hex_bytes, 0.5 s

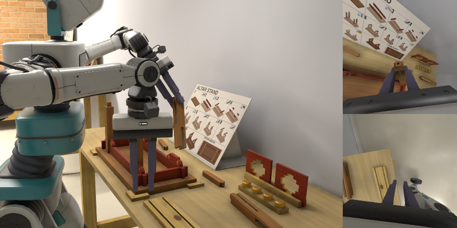R -62 337 734, 0 100 0, -99 0 -15, 25. L 23 243 1249, 55 83 -6, 67 -49 -55, 30. Base. Camera 494, 0 22 97, 100 -1 0

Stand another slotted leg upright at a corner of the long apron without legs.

800800800800800800CE15DCA326C28FFA6BBC9FFF800800800
